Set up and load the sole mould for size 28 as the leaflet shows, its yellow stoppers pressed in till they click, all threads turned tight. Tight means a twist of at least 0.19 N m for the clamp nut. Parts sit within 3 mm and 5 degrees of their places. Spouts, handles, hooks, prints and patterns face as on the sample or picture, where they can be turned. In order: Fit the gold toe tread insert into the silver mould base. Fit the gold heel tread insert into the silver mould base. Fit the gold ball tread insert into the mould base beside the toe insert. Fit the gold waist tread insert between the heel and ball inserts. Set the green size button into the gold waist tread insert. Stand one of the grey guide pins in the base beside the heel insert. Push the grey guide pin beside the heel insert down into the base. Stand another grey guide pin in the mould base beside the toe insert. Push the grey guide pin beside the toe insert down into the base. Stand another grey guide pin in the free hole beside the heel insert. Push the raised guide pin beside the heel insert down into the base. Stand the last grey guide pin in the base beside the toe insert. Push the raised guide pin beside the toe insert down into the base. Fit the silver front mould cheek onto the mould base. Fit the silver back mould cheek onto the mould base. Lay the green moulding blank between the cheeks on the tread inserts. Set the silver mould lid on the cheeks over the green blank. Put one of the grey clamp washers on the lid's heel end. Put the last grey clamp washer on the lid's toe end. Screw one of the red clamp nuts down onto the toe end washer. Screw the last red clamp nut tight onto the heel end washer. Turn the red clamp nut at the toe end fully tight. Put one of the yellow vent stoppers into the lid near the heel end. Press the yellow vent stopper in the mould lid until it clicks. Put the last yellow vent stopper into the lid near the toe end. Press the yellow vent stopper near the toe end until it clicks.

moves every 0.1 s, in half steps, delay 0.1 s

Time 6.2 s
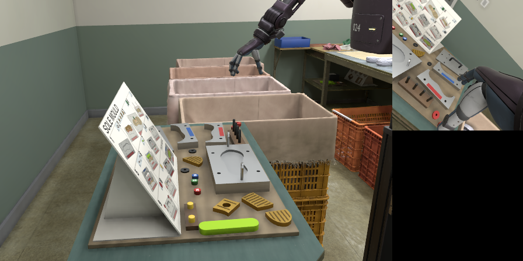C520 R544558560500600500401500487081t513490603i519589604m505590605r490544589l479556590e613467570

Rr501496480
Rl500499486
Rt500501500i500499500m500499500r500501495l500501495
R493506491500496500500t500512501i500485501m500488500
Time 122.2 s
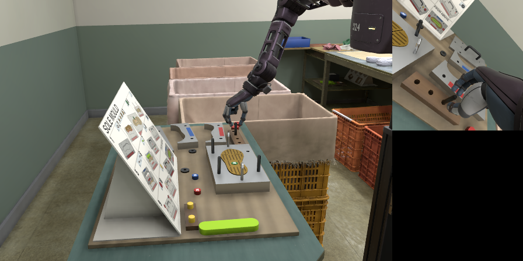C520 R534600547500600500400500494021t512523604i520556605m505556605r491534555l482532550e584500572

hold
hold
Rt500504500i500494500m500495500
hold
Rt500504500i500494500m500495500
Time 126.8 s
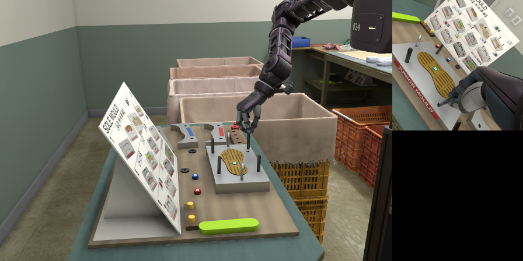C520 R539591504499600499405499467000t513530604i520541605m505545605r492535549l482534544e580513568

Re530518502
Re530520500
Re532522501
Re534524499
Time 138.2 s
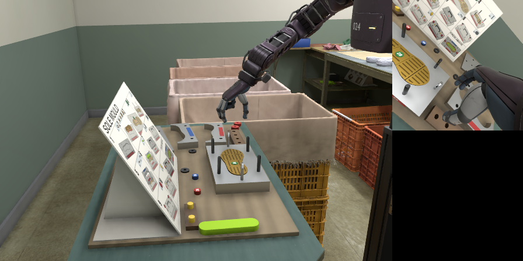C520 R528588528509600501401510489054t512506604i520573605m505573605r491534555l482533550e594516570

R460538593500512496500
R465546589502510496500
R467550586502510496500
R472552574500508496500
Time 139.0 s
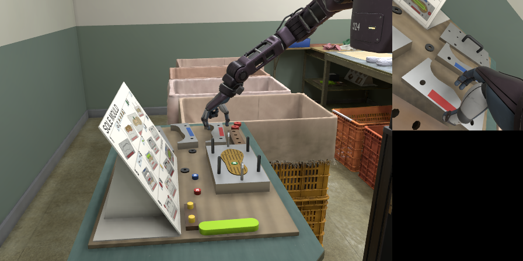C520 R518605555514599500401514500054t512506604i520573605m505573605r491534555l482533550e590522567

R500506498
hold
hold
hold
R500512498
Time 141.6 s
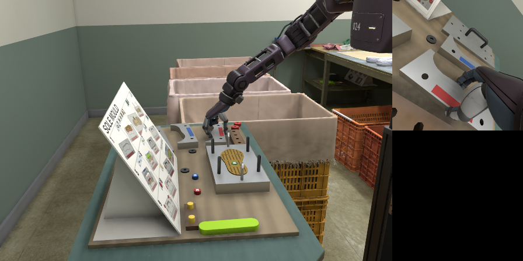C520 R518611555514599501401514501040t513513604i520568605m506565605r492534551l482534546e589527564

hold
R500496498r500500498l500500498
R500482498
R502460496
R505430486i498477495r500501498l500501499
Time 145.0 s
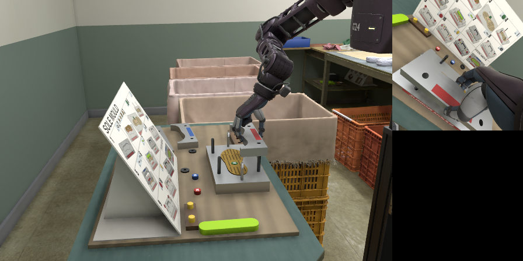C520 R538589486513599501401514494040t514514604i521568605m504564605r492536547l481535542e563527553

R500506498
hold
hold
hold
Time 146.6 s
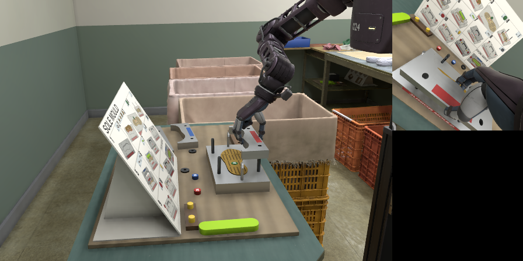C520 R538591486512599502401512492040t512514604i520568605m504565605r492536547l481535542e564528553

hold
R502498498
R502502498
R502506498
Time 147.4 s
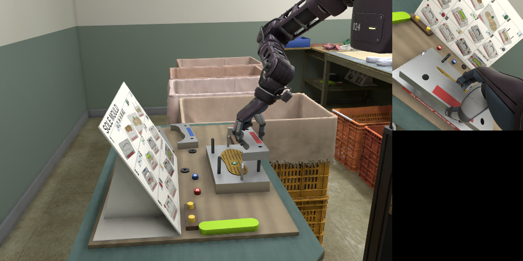C520 R538592486512599502401512493040t511514604i519568605m504565605r492536547l481535542e564528552

hold
Rt506540484m501479492
hold
R502498498
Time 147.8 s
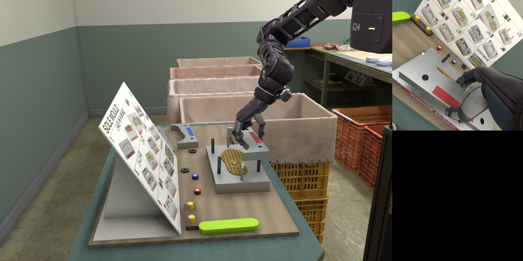C520 R538592486512599502401512493040t511514604i520568605m505565605r492536547l481535542e564528552

hold
hold
R502498498500502500500
R502498496500506500500
R502498496500508502500
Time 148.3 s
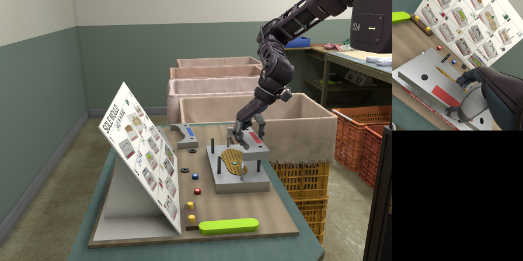C520 R538592486512599502401512493040t512514604i520568605m506565605r492536547l481535542e564528552

R500498496500506502500
R500496496500504502500
hold
hold
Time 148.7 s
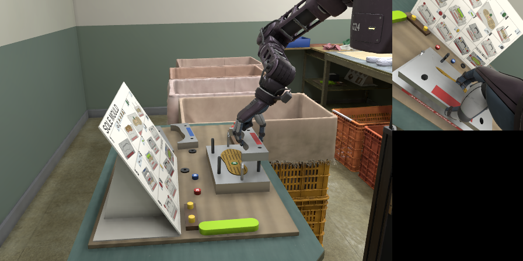C520 R538592486512599501401512497040t512514604i520568605m506565605r492536547l481535542e564530552

hold
R500498498
R500498498502500500500
Rt506540484
hold
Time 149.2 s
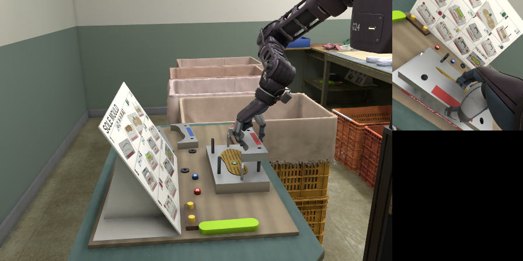C520 R538592486512599502401512497040t512514604i520568605m506565605r492536547l481535542e564530551

hold
hold
R502498498
R502500498500502500500
R502504498
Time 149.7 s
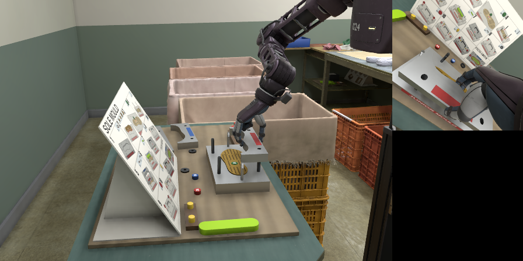C520 R538592486512599502401512497040t513514604i520568606m506565605r492536547l481535542e564530551

R502508498
R502510498
R502508498
R502508498
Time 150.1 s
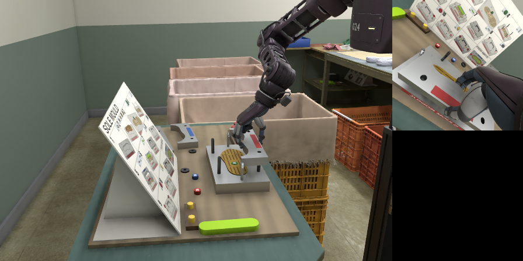C520 R538595486512599502401512498040t513514604i520568606m506565605r492536547l481535542e564531551

R502508498
R502510498
R502508498
R502508498
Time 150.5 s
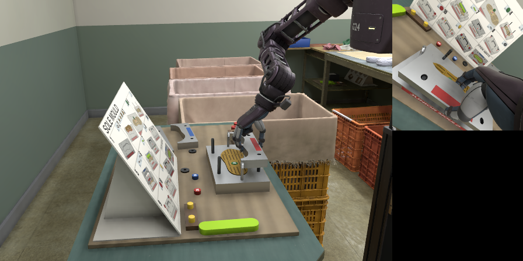C520 R538597486512599502401512498040t513514604i520568606m506565605r492536547l481535542e565532550

R502508500
R502508500
R502508498
R502508498
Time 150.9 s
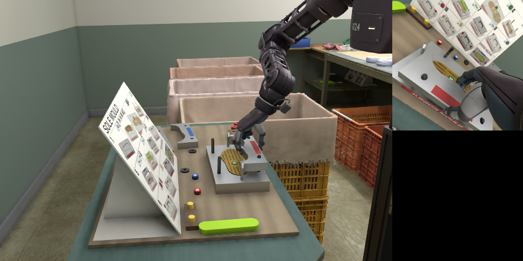C520 R538599486512599502401512498040t513514604i520568606m506565605r492536547l481535542e565533550

R502508498
R502508498
R502508498t507540484
R502508498
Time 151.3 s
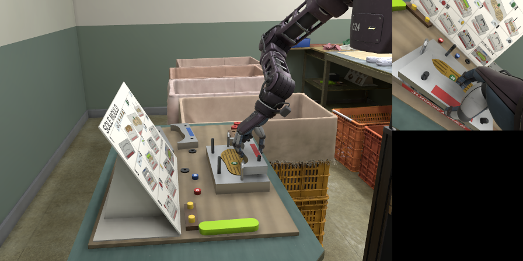C520 R538602486512599502401512498040t513514604i520568606m506565605r492536547l481535542e566534549

R502508498
R502510498
hold
R504502498
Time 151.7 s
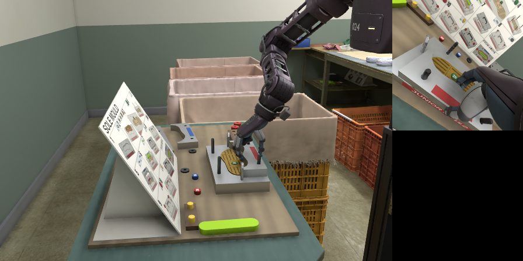C520 R538604486512599502401512498040t513514604i520568606m506565605r492536547l481535542e566534549

hold
hold
R500496498500500500500
Rm498478491
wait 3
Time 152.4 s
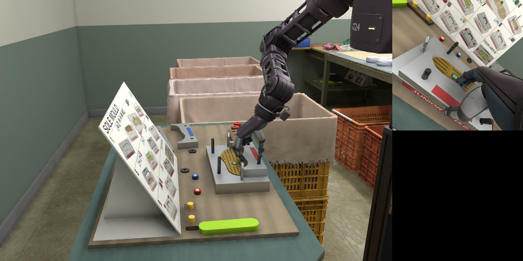C520 R538604486512599502401512497040t513514604i520568606m505564605r492536547l481535542e566534549

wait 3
R502500498t505530491i499484497m500485495
Rt501509499i500495500m500495499
R502498498500500500500t500499500i500501500m500501500
Rt500497500i499503500m500503500
Rt500494500i499505500m500505500
Rt500489500i499510500m500510500r500498502l500500501
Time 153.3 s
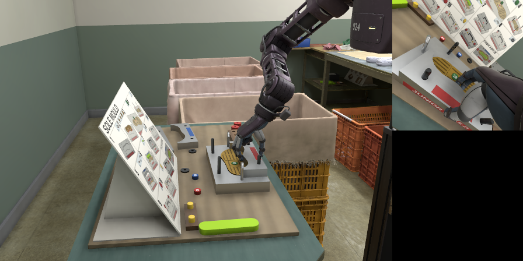C520 R538604486512599502401512497045t513511604i520570606m505567605r492536547l481535542e566534549

Rt500493500i500506500m500507500r500499505l501499504
Rt500497500i500500499m500503500r500499504
Rt500501500i500496500l501499505
Rt500502500r500501503l500499503
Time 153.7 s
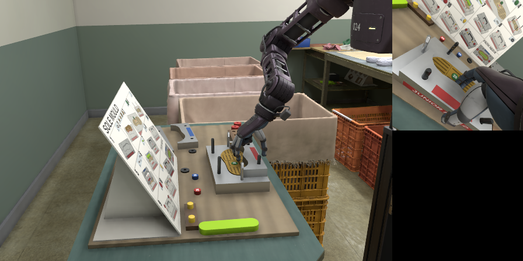C520 R538604486512599502401512497059t512503605i520575605m505575605r492534551l482534546e566534549

R500500498r500500503l500499503
hold
Rr500500502
Rr500500501l500500501
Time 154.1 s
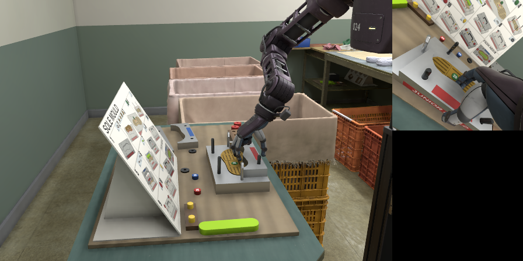C520 R538604486512599502401512497056t513505605i519574606m505574605r492535554l482533549e566534549

R500490500500502500500r500500501
R500476502r500499501
R489458517
R473446540502498500500
R455442564500496500500
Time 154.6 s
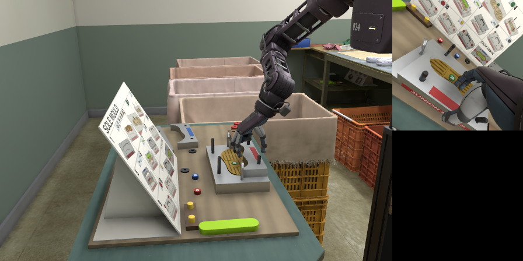C520 R537599488512599502401512498056t513505605i519574606m505574605r492534555l482533550e566529553

R445446582500494498500
R436460591500494498500
R432476597500494498500
R432498595500494498500
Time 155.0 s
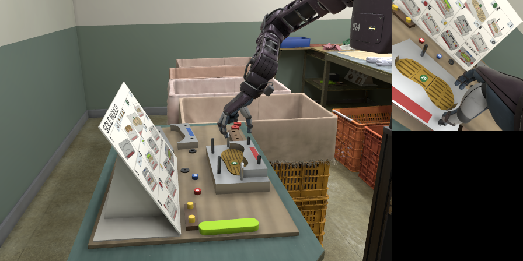C520 R526590504513599502401513494056t513505605i519574606m505574605r492534555l482533550e570515563

R430514597500494498500
R428528594500494498500
R428536594500494500500e490488499
R432536591498492500500
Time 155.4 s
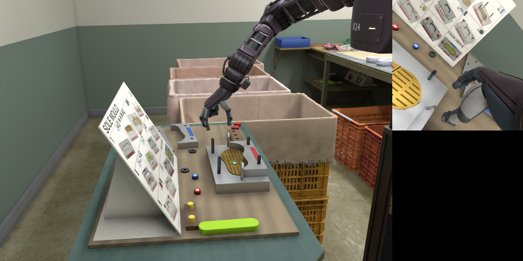C520 R513593523514599502402515490056t513505605i519574606m505574605r492534555l482533550e570511565

R434532595500494502500
R438528597499494508500
R440524599499494514500
R446524590497494516500
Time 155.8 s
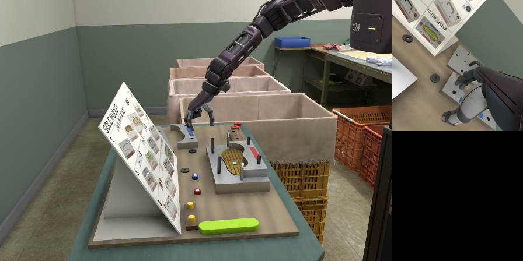C520 R500599541512599502402512485056t513505605i519574606m505574605r492534555l482533550e566511563

R455524579499496518500
R467526557499498516500
R481528535
R493524515500500506500
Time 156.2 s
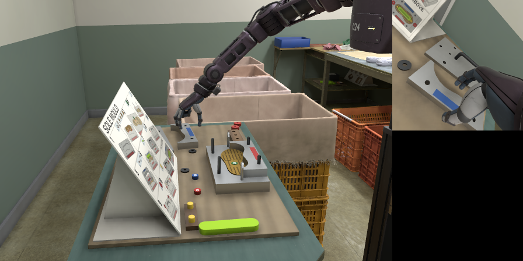C520 R492604556502600500401502483056t513505605i519574606m505574605r492534555l482533550e564518559

hold
hold
R502498496
hold
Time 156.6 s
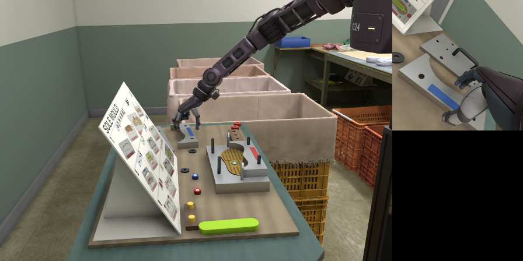C520 R491607557500600500401500483056t513505605i519574606m505574605r492534555l482533550e565520558

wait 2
R498508494t500502500i500501500m500499500
R497518492500498498500t501512500i500496500m500494500r500500499l501500499
R497524492t500504500i500500499m500498500r499500500l501500500
R500520494t501514499i500493500m500492499r500500498l500500498
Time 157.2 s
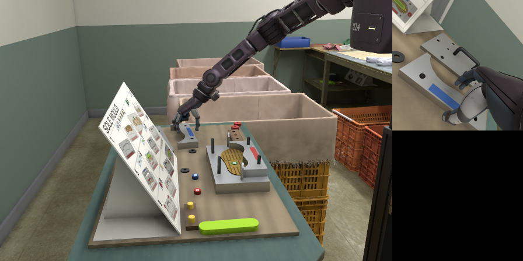C520 R491609556501600500402501482049t513510605i519572606m505571605r492534555l482533550e564524555

Rt499495500i500501500m500502500r500500501l500500501
R502502498
Rt499491500r500500501l500500501
hold
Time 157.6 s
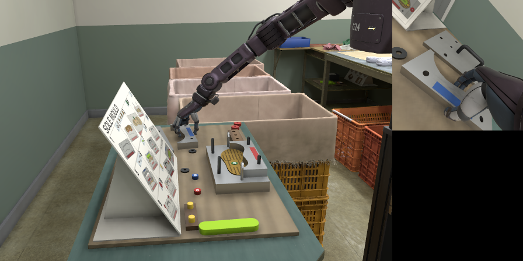C520 R491611556501600500402501482050t512509605i519572606m505571605r492534556l482533550e564525554

Rt500498500
Rt500505500i500497500m500495500
hold
Ri500496500m500495500
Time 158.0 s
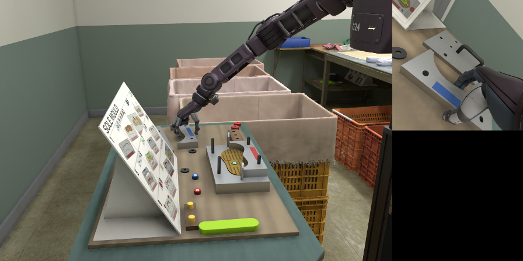C520 R491611556501600500402501482047t512510605i519570606m505569605r492534555l482533550e564525554

Rt500504500i500496500m500495500
Rt500504500i500496500m500495500
Rt500504500i500495500m500495500
Rt500504500i500495500m501500500
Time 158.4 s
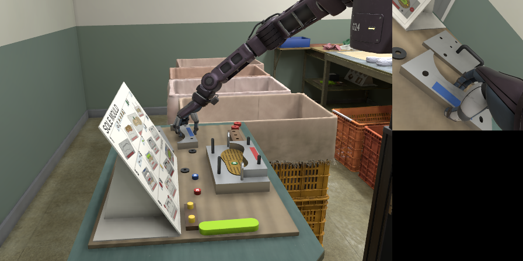C520 R490611556501600500402501482039t512514605i519566606m505565606r492534555l482533550e564525554

Rt500499500i500494500
Ri500494500
Rt500501499i500499499m500498499
Rt501516497i500492498m499491498r500500499l500500499
Rt502526494i499488497m499487497r500500497l501500498
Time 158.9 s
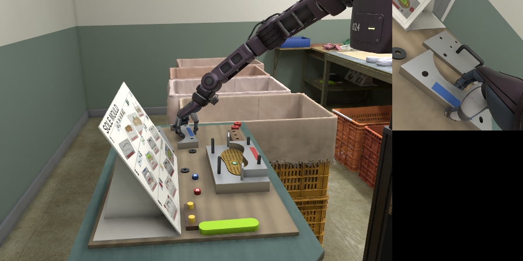C520 R491611556501600500402501482037t512513604i520562605m506565605r492534555l482533550e564525554

Rt502522495i499489498m499489497
Rt502525493i499487497m500488496l501501498
Rt503528491i498485496m500486495r500500498l501500498
Rt503529491r500500498
Rm499485495r500500498l500500498
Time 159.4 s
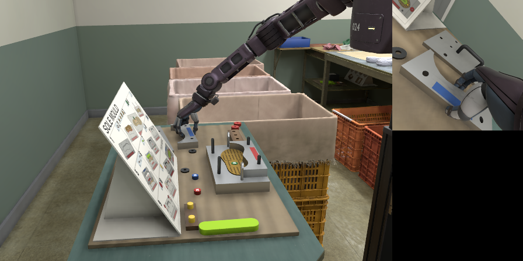C520 R491611556501600500402501482033t512516604i519561605m506564605r492533551l483533547e564525554

R502496498t503530490i499484496r500500498l500500498
R502482496500498500500t503531489i499483495m499484495r500500498
R502466494502494496500t503532489r500500498l500500498
R501456490503486490500t504534487i498482495m499483494r500501498
R503456486505478484500t504537485i497480494m499481493l500501499
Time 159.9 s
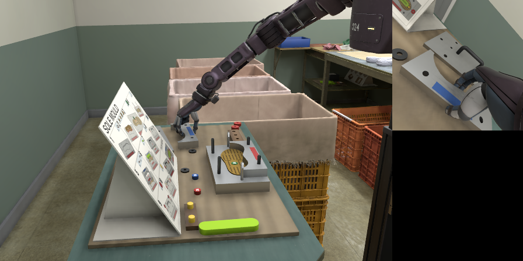C520 R491608556503600501402503479033t512516604i520561605m505564605r492533549l482533544e563521556

R506460480505470482500t505538484i497479493m499480492l500501499
R506462478507464483500r499501499
R508466477505460488500t504538484l500501499
R510468477502460494500
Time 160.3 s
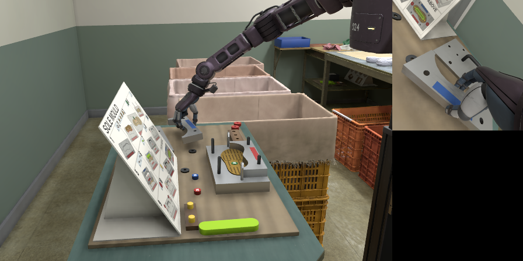C520 R492602553513599506409515461033t513517604i519561605m504563605r492535548l482534543e561518557

R512470477498458502500
R512470477496458506500r500501499
R512472477493458507500
R512472477493458507500
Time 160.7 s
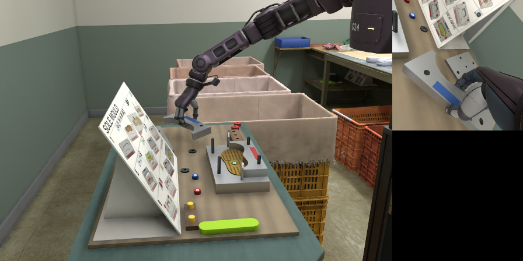C520 R493597549510599508423513437033t513517604i519561605m504563605r491535547l482535543e562517558

R512474477493458507500
R512474475494458505500
R512476473494458503500
R512476471494458503500
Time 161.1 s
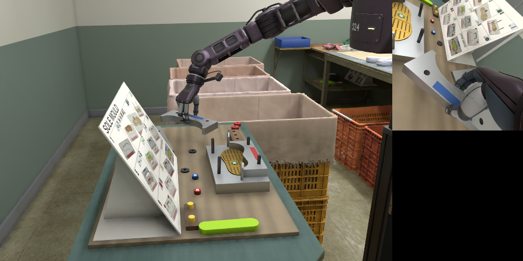C520 R495593545504600506444507418033t513517604i519561605m504563605r491536547l482535543e563517558

R513476469494458503500t502538484
R513476469496458502500e485494493
R511478465496458502500e481494488
R511478463496458500500
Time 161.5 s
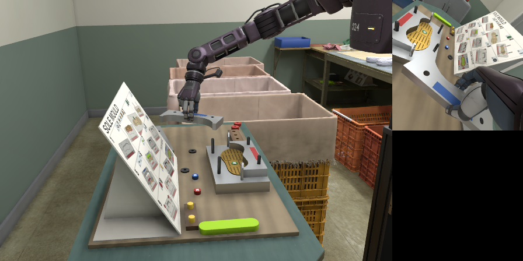C520 R497590539501600504469504405033t511517604i519561605m504564605r491536547l482535543e560516557

R512480455496458500500
R514482453498458500500
R514482449498458500500
R516484451500458500500
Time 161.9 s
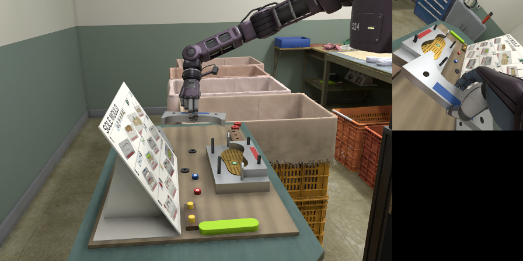C520 R498587531500600502496502400033t511517604i519561605m504564605r491536547l482535543e557517554

R516486449500458500500
R516488449500458500500
R518490451500458500500e475492482
R520492451500458500500e473484484
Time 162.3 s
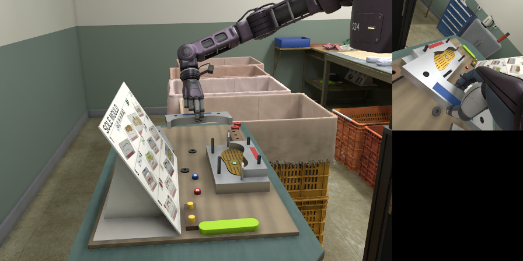C520 R501585522500600501524501403033t511517604i519561605m504564605r491536547l482535543e553517550

R522492454500456500500e469478481
R522492454498456500500e470480479
R520492455498458500500e470478477
R520494457500458500500e470480475
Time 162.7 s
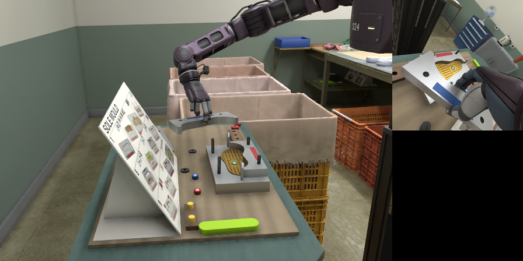C520 R504585513499600501551501414033t511517604i519561605m504564605r491536547l482535543e547513547

R518494457500458500500e464478469
R517492459500458500500e466476469
R515492459500458500500e467476465
R517492459500458500500e467476463
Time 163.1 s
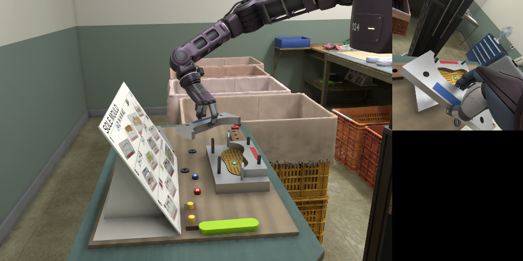C520 R507584505499600501573501431033t511517604i519561605m504564605r491536547l482535543e541509541

R515492461500458500500e463474457
R515492461500458500500e466474455
R513494461500456500500e468474451
R513494463500458500500e472482454
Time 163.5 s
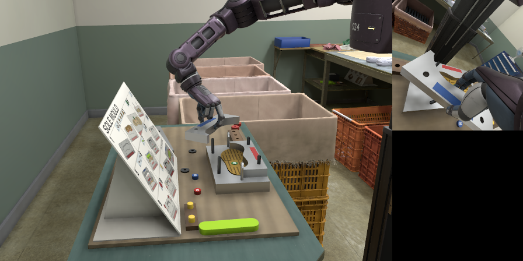C520 R509584498499600500589501455033t511517604i519561605m504564605r491536547l482535543e535504532

R513496463500458500500e478488456
R515496463500458500500e479496458
R515498461500458500500e478490450
R515500463502458500500e480494450
